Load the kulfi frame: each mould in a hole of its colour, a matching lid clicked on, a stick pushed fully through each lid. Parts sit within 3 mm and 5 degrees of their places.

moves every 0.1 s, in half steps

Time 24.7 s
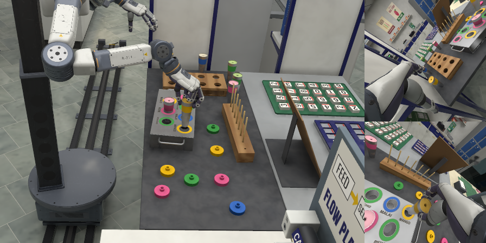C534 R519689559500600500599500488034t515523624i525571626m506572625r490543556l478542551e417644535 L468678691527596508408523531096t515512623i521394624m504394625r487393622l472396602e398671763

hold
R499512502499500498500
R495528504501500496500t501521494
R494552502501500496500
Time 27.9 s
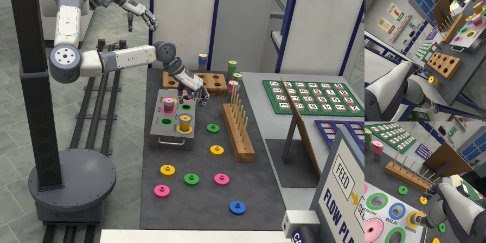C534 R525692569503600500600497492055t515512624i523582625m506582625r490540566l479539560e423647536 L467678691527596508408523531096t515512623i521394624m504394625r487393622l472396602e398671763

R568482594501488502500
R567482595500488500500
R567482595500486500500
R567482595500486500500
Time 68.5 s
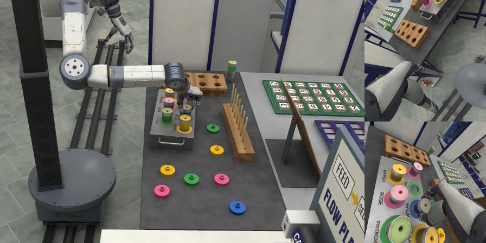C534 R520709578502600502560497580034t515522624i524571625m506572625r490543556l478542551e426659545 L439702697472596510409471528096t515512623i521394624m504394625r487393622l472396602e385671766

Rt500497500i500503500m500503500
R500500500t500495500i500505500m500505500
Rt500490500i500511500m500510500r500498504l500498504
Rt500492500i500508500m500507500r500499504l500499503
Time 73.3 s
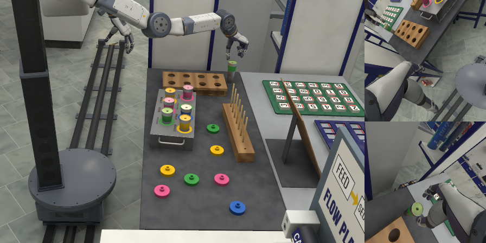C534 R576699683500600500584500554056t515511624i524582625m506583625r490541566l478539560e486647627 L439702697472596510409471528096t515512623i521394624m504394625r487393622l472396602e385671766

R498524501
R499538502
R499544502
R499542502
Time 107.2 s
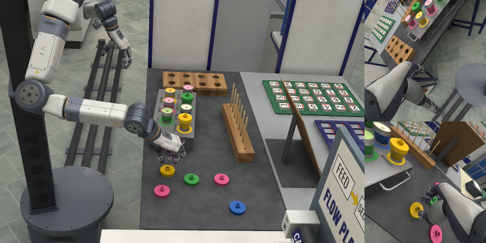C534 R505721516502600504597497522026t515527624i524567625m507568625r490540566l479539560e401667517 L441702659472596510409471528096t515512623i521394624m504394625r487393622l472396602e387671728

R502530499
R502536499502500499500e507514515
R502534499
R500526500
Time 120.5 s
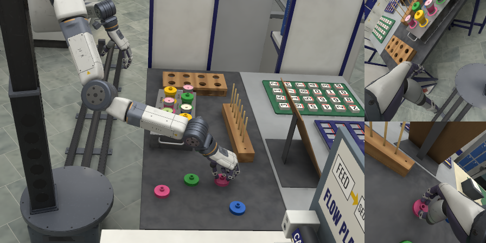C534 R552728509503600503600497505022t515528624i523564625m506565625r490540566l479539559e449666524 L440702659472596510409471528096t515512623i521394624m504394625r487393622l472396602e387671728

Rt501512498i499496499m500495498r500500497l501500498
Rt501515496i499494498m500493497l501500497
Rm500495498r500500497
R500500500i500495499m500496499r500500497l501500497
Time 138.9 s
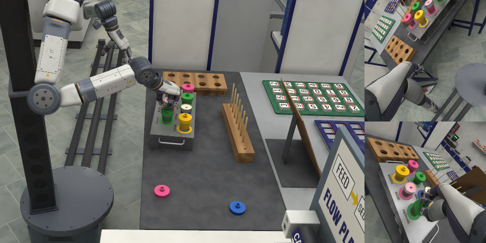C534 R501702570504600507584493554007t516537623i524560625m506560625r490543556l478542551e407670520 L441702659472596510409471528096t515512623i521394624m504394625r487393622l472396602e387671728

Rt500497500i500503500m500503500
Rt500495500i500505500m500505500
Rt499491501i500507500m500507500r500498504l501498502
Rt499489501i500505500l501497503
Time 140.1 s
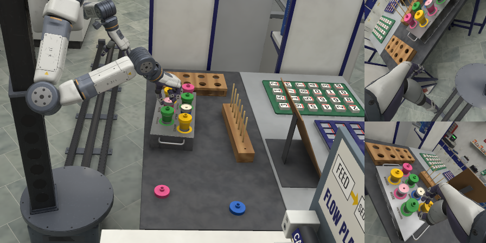C534 R501691562503600506585494552027t515525624i524567625m507567625r490540566l479539558e408667516 L441702659472596510409471528096t515512623i521394624m504394625r487393622l472396602e387671728

R501528399501514502500l500500502
R501540395498514501500
R501546395498514501500
R501546395498514501500e473492500
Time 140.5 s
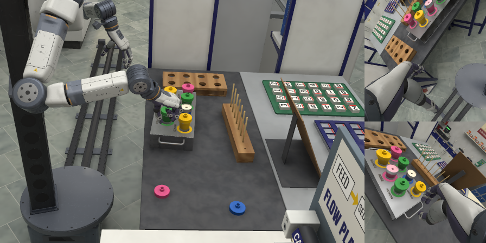C534 R502699541503600506590495544027t515526624i524567625m507567625r490540566l479539560e400663513 L441702659472596510409471528096t515512623i521394624m504394625r487393622l472396602e387671728

R501546395499514502500e482494501
R501544395499514502500
R501544395498514501500
R501546395498514501500
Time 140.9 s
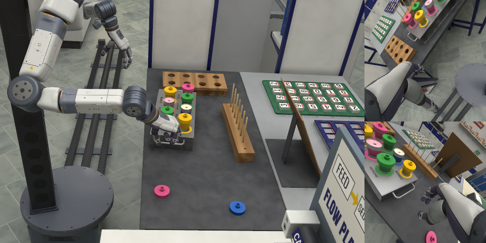C534 R502707520503600505594496535027t515526624i524567625m507567625r490540566l479539560e398662513 L441702659472596510409471528096t515512623i521394624m504394625r487393622l472396602e387671728

R503544394498514501500
R504544396498514501500
R503542399500512500500
R500540406500512500500
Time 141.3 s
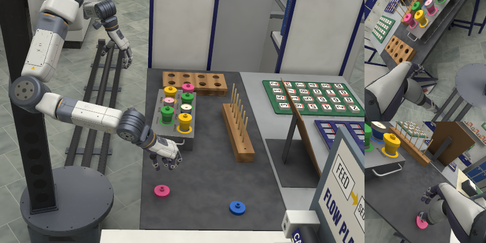C534 R502716500502600505596496526027t515526624i524567625m507567625r490540566l479539560e400661512 L441702659472596510409471528096t515512623i521394624m504394625r487393622l472396602e387671728

R501530429498510501500
R500520452498506501500
R499510477
hold
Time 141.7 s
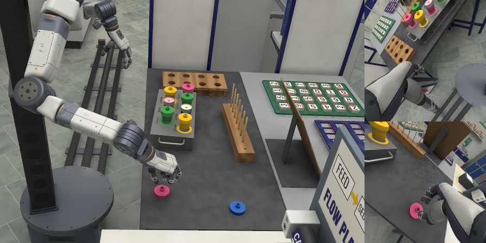C534 R502720491502600505597497523027t515526624i524567625m507567625r490540566l479539560e404661511 L441702659472596510409471528096t515512623i521394624m504394625r487393622l472396602e387671728

hold
hold
R500500500
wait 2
R500508500
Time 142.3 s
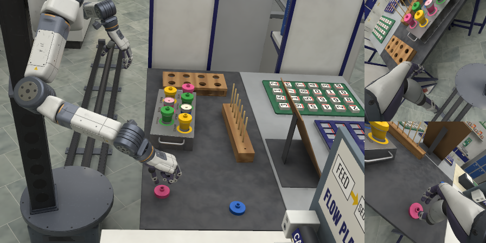C534 R502720491502600505597497523027t515526624i524567625m507567625r490540566l479539560e404661511 L441702659472596510409471528096t515512623i521394624m504394625r487393622l472396602e387671728

R500518500500502500500
R500530500
R500536500
R498536501501500502500
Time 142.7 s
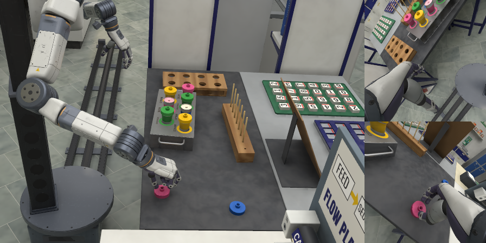C534 R502726491502600505597497522027t515526624i524567625m507567625r490540566l479539560e405663512 L441702659472596510409471528096t515512623i521394624m504394625r487393622l472396602e387671728

R498526501
R499514498
hold
Rt500501500
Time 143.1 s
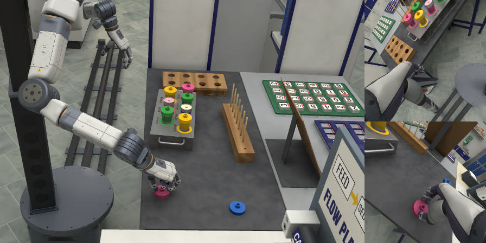C534 R502728491502600505598497522026t515526624i524567625m507567625r490540566l479539560e406664513 L440702659472596510409471528096t515512623i521394624m504394625r487393622l472396602e387671728

Rt500506500i500495500m500495500
Rt500503499i500498500m500499500
Rt500507499m500498500r500500499l500500499
Rt501512497i499496499m499496498r500500497l500500497
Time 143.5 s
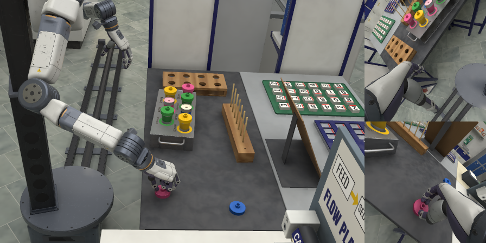C534 R502728491501600505598497522020t515529624i524565625m507565625r490540565l479539559e406664513 L440702659472596510409471528096t515512623i521394624m504394625r487393622l472396602e387671728

Rt501515497i499494499m499493498l501500497
Rt501512497r500500497
R500498500t500507498i500496499m500496499r500500497l501501497
R500486500t500507498i500495499m500496499
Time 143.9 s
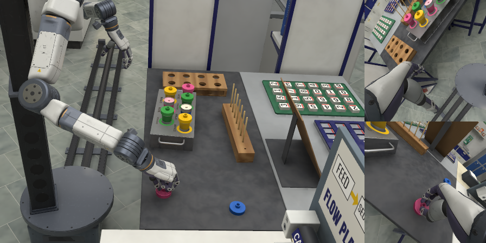C534 R502728491502600505598497522008t516538622i523561625m506561624r491540561l479540556e406664513 L441702659472596510409471528096t515512623i521394624m504394625r487393622l472396602e387671728

R501468502r500500497
R500446515t500503499i499497499m500498499r500500497l500500498
R500432534500498500500t500504499i499497499m500497499l500500498
R500434563500490500500r499501498l500500498
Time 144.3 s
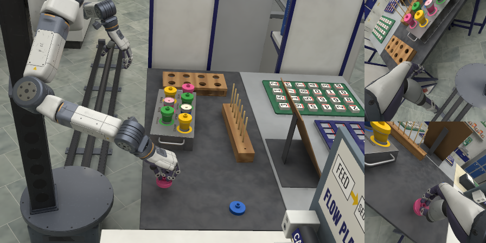C534 R502717495502600505597497523008t516537623i523561625m506560624r491540558l479540553e402661511 L441702659472596510409471528096t515512623i521394624m504394625r487393622l472396602e387671728

R502442587500484500500m500497500r499501498l500501498
R502452602500482500500
R502454604500484500500
R502454604500484500500t500507498m500497499r500502499l500501499
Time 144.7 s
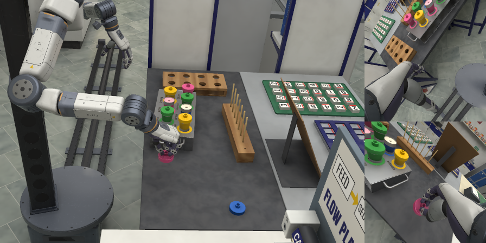C534 R502707515501600504594497534008t516537623i523561625m506560625r490541557l479541551e399660511 L441702659472596510409471528096t515512623i521394624m504394625r487393622l472396602e387671728

R503452606502484499500t501509497i500496499m500496498
R501454604502484501500t500507498
R502452604502484501500t500505499i500497500m500497499r500501499
R503452606500482500500e529508499
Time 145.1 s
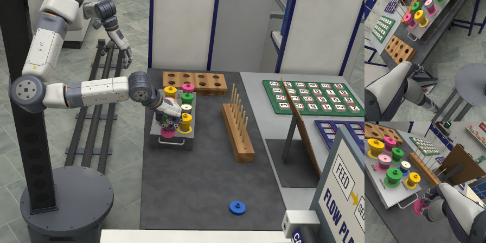C534 R503698536500600505590498544008t516537623i524560625m506560625r490543556l478542551e401660510 L441702659472596510409471528096t515512623i521394624m504394625r487393622l472396602e387671728

R502454604500484500500t500506498i499497499m500497499
R501452606500484500500t500507498i499496499m500496499
R501452606502484499500
R501452606502482499500
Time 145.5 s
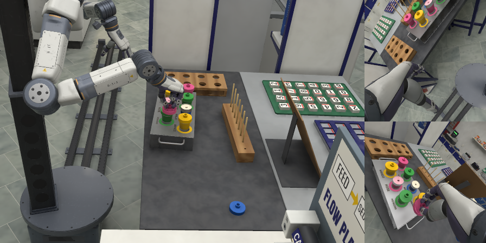C534 R503689557500600505584497554007t516538623i524560625m506560625r490543556l478542551e409661510 L441702659472596510409471528096t515512623i521394624m504394625r487393622l472396602e387671728

R502454602502484501500
R502454604501482502500
R502458604500482500500t501508498i499495499m500495498
R503478597500484500500e575516525
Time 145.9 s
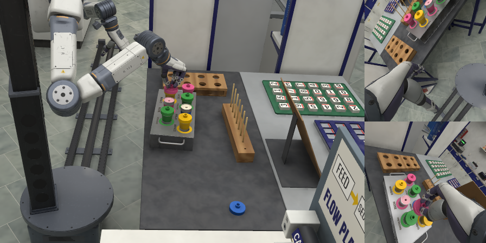C534 R504680577500600504577498564007t516537624i523560625m506559625r490543556l478542551e425662510 L441702659472596510409471528096t515512623i521394624m504394625r487393622l472396602e387671728

R500506588502486499500
R500544563
R500568535502496499500
R500568513
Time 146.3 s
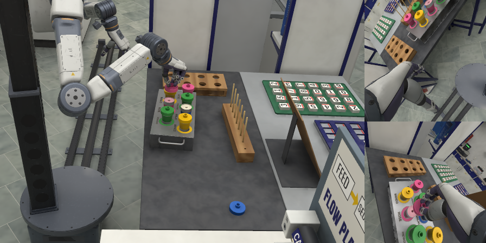C534 R504689589499600505573497568007t516537624i523560626m506559625r490543556l478542551e430667516 L441702659472596510409471528096t515512623i521394624m504394625r487393622l472396602e387671728

R499550502t500509497i499495498m500495498
R498526501t500508497i499496498m500496498
R500510500500500500500
hold
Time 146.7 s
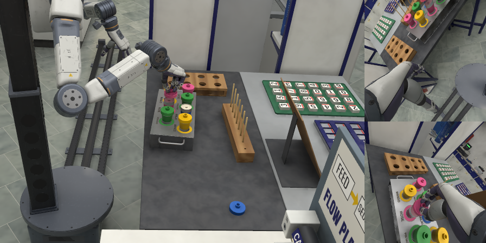C534 R504694589499600505573497568007t516537624i523560625m506559625r490543556l478542551e427668517 L441702659472596510409471528096t515512623i521394624m504394625r487393622l472396602e387671728

hold
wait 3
R496510499498500501500
R491520499496500499500
R491528499
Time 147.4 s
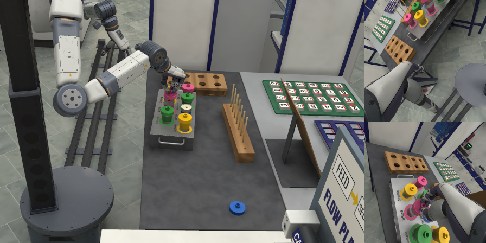C534 R503696588499600504573498568007t516537624i523560625m506559625r490543556l478542551e426668517 L441702659472596510409471528096t515512623i521394624m504394625r487393622l472396602e387671728

R495528497
R499526498
R500526500
R500528500
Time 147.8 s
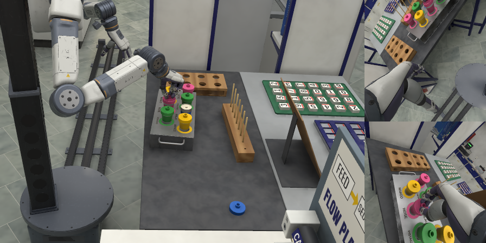C534 R502701588500600503573498568007t516537624i523560625m506559625r490543556l478542551e424669518 L441702659472596510409471528096t515512623i521394624m504394625r487393622l472396602e387671728

R500528500
R498534499498500501500
R499540498t500509497i500494498m500495498
R502542499t500510497m500494498
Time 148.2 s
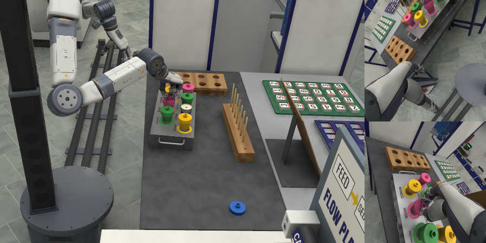C534 R502702588501600503573497568007t516538623i523560625m506559624r490543556l478542551e424669518 L440702659473596510408471528096t515512623i521394624m504394625r487393622l472396602e387671728

R502538499t500511497i499493498
R501526498
R501510498
R502494499
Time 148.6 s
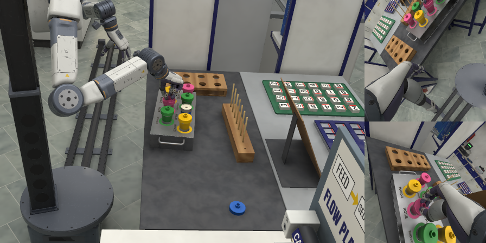C534 R502702588500600503573498568007t517538623i524560625m506559624r490543556l478542551e424669518 L440703659472596510409471528096t515512623i521394624m504394625r487393622l472396602e387671728

R500482500e501502502
R500480500
Rt500507498i499496499m500496499
hold
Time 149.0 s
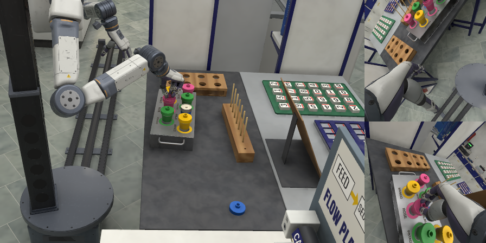C534 R502699588500600502573499568007t516537624i523560625m506559625r490543556l478542551e425669518 L441702659472596510409471528096t515512623i521394624m504394625r487393622l472396602e387671728

R500498500
Rm500496498
hold
hold
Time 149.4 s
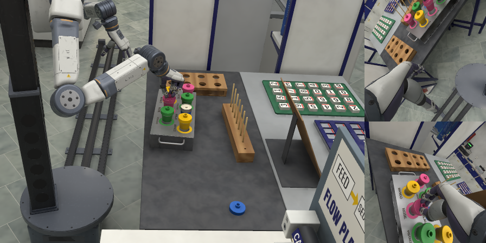C534 R503699588500600503573499568007t516537624i523560625m506559625r490543556l478542551e425669518 L441702659472596510409471528096t515512623i521394624m504394625r487393622l472396602e387671728

hold
hold
hold
hold
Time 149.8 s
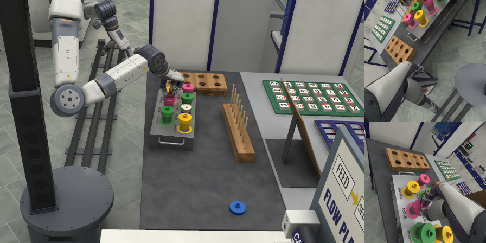C534 R502699588500600502573499568007t516537624i523560625m506559625r490543556l478542551e425669518 L441702659472596510409471528096t515512623i521394624m504394625r487393622l472396602e387671728

hold
hold
R500504500
R500508500
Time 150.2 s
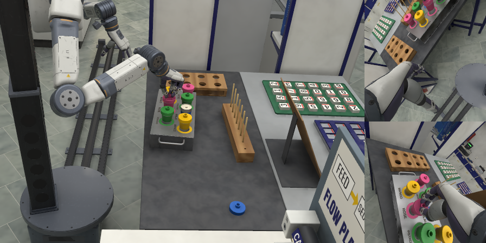C534 R502699588500600502573498568007t516537624i523560625m506559625r490543556l478542551e425669518 L441702659472596510409471528096t515512623i521394624m504394625r487393622l472396602e387671728

R500512500
R500510500t500506498i500497499m500497499
R500506500t500502500i500499500m500499500
R500502500t500499500i500501500m500501500
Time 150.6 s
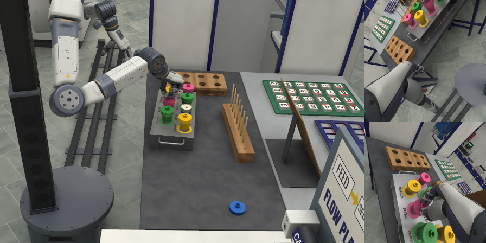C534 R502701588500600502573499568008t516537624i524560625m506559625r490543556l478542551e424669518 L441702659472596510409471528096t515512623i521394624m504394625r487393622l472396602e387671728

Rt500497500i500503500m500503500
Rt500495500i500505500m500505500
Rt499490500i500508500m500508500r500498504l500498504
Rt499492500i500505500m500506500r500499503l500499503
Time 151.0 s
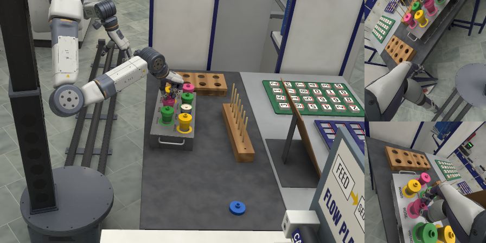C534 R502701588500600503573499568018t516531624i524565625m506564625r490542556l478541551e424669518 L441702659472596510409471528096t515512623i521394624m504394625r487393622l472396602e387671728

Rr500498507l501498506
Rr500499504l500500504
hold
R500498500r500500502l500500502
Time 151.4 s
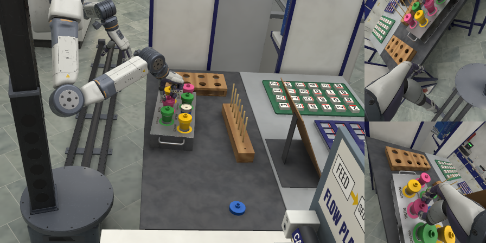C534 R502701588500600503573499568026t515526624i524568625m506568625r490540562l478540557e424669518 L441702659472596510409471528096t515512623i521394624m504394625r487393622l472396602e387671728

R500484500r500500502
R500466500r500500502
R501440498r500500502l500500501
R504422493r500500502
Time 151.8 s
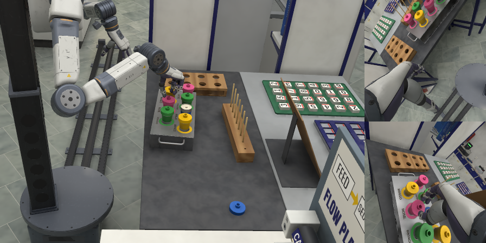C534 R502695588500600503573498568026t515526624i524568625m506568625r490540564l478540558e426668517 L441702659472596510409471528096t515512623i521394624m504394625r487393622l472396602e387671728

R515422474
R525438457500502500500
R528466448500516500500l501499501
R527492446500530500500
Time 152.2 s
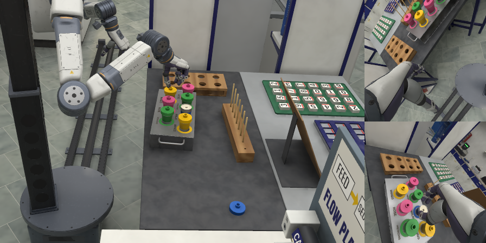C534 R507682581500600503576498565026t515526624i524568625m506568625r490540566l478540559e431663513 L441702659472596510409471528096t515512623i521394624m504394625r487393622l472396602e387671728

R534516433500536500500e471508502
R544528418502536499500e470508503
R550536405500536500500e473506502
R553538400500536500500e482506503
